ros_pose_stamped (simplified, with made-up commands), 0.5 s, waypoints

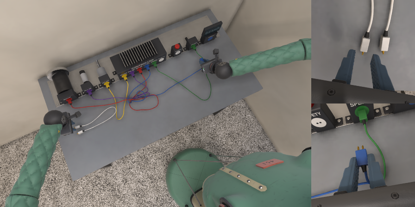R 692 -258 75, 69 -2 -72, -2 -100 0, 17. L 679 583 47, 0 0 -100, -98 19 0, 28. Base. Camera 320 257 1141, 24 -13 -96, -45 -89 1
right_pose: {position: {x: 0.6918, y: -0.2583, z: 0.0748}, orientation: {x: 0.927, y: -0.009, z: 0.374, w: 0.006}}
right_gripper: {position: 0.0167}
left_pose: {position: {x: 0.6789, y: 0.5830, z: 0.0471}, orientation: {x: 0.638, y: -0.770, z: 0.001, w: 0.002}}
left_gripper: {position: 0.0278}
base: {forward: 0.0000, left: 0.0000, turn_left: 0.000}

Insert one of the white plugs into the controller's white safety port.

right_pose: {position: {x: 0.7272, y: -0.3657, z: 0.0648}, orientation: {x: 0.927, y: -0.009, z: 0.374, w: 0.006}}
right_gripper: {position: 0.0000}
left_pose: {position: {x: 0.6780, y: 0.5813, z: 0.0131}, orientation: {x: 0.649, y: -0.761, z: 0.000, w: -0.001}}
left_gripper: {position: 0.0000}
base: {forward: 0.0000, left: -0.0004, turn_left: 0.000}
